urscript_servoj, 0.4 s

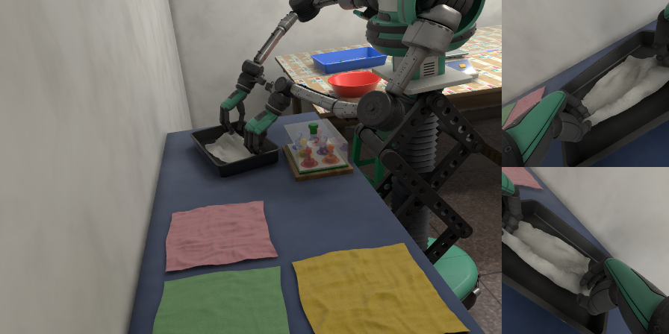R joints 84 54 -114 89 60 -22 39, 545 -229 53, 0 6 -100, 94 34 2, 14, tips 15 33 124, 21 62 125, 4 62 125, -12 60 122, -28 62 109. L joints 32 8 -57 88 -6 -81 73, 489 -32 44, 4 -8 -100, -97 -25 -2, 0, tips 16 -45 122, 21 -60 125, 4 -57 125, -12 -54 121, -27 -56 109. Torso joints 321. Base. Camera 583 1237 608, -5 -90 -44, -99 11 -11
servoj([1.4616, 0.9364, -1.9959, 1.5566, 1.0538, -0.3872, 0.6721]) # right
rq_move(218) # right
set_thumb([0.015, 0.033, 0.124]) # right
set_index([0.021, 0.062, 0.125]) # right
set_middle([0.004, 0.062, 0.125]) # right
set_ring([-0.012, 0.060, 0.122]) # right
set_little([-0.028, 0.062, 0.109]) # right
servoj([0.5648, 0.1425, -0.9971, 1.5420, -0.1049, -1.4131, 1.2722]) # left
rq_move(255) # left
set_thumb([0.016, -0.045, 0.122]) # left
set_index([0.021, -0.060, 0.125]) # left
set_middle([0.004, -0.057, 0.125]) # left
set_ring([-0.012, -0.054, 0.121]) # left
set_little([-0.027, -0.056, 0.109]) # left
set_torso([0.321])
set_base([0.000, 0.000, 0.0000])

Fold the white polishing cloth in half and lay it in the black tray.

servoj([1.4674, 0.9391, -2.0002, 1.5533, 1.0708, -0.3841, 0.6554]) # right
rq_move(185) # right
set_thumb([0.015, 0.025, 0.124]) # right
set_index([0.021, 0.069, 0.125]) # right
set_middle([0.004, 0.069, 0.125]) # right
set_ring([-0.013, 0.069, 0.122]) # right
set_little([-0.028, 0.071, 0.109]) # right
set_thumb([0.016, -0.048, 0.121]) # left
set_index([0.021, -0.057, 0.124]) # left
set_middle([0.004, -0.054, 0.124]) # left
set_base([0.000, 0.000, -0.0002])
